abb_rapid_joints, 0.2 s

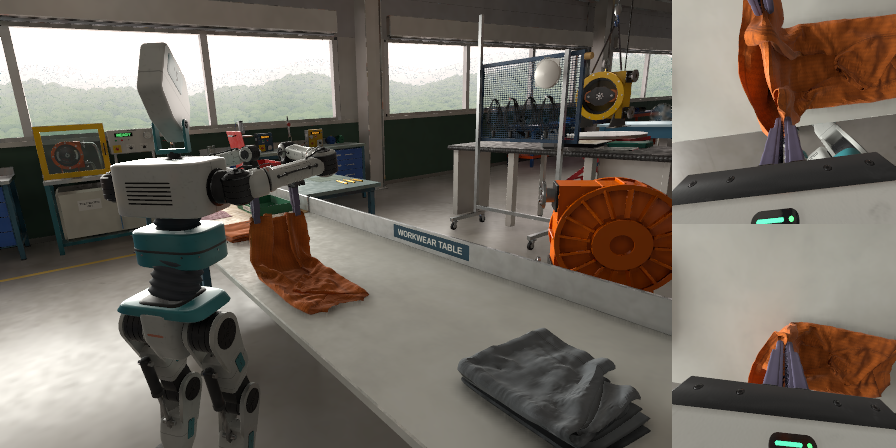R joints 100 41 -91 95 -86 95 -89, 500 -213 1026, 6 -5 -100, -61 -79 0, 5. L joints 92 -6 -79 87 92 -101 55, 357 -104 1025, -1 0 -100, -62 -79 0, 4. Torso joints 388. Base. Camera -1059 -956 1417, 91 33 -25, 33 -94 -5
T_ROB_R: MoveAbsJ [99.8,41.2,-90.8,94.7,-86.5,95.2,-89.1], vmax, fine, tool0;
T_ROB_R: g_MoveTo 4.6;
T_ROB_L: MoveAbsJ [91.6,-5.7,-78.8,87.4,91.5,-101.1,55.4], vmax, fine, tool0;
T_ROB_L: g_MoveTo 4.3;
Set_torso [388.3];
Set_base [0.0,0.0,0.0];

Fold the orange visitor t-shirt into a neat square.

T_ROB_R: MoveAbsJ [100.3,41.7,-90.5,94.9,-86.0,95.9,-89.3], vmax, fine, tool0;
T_ROB_R: g_MoveTo 0.0;
T_ROB_L: MoveAbsJ [93.7,-6.1,-80.0,86.9,93.7,-99.7,55.6], vmax, fine, tool0;
T_ROB_L: g_MoveTo 0.0;
